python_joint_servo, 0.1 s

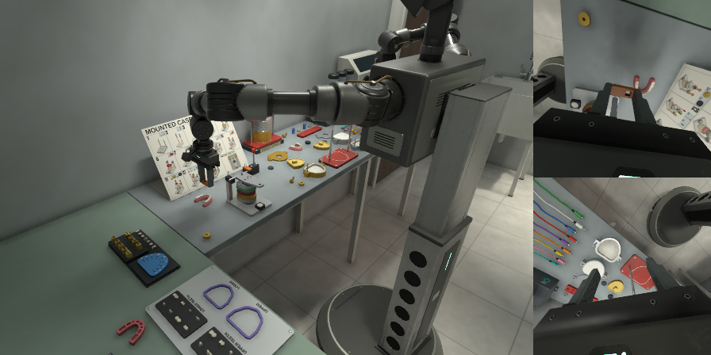R joints 122 53 -123 123 -75 12 98, 435 -368 251, 0 0 -100, -85 53 0, 81. L joints 101 63 -118 85 -72 6 29, 490 546 140, 1 0 -100, 99 12 1, 37. Torso joints 834. Base. Camera -459 1040 755, 67 -55 -50, -63 -78 0
right.servo_j([2.136, 0.930, -2.141, 2.146, -1.307, 0.218, 1.713])
right.gripper.move(0.081)
left.servo_j([1.759, 1.101, -2.054, 1.490, -1.258, 0.104, 0.507])
left.gripper.move(0.037)
torso.move(0.834)
base.move(0.000, 0.000, 0.000)

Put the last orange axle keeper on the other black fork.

right.servo_j([2.136, 0.931, -2.141, 2.146, -1.307, 0.218, 1.712])
left.servo_j([1.817, 1.045, -2.039, 1.662, -1.303, 0.101, 0.723])
left.gripper.move(0.001)
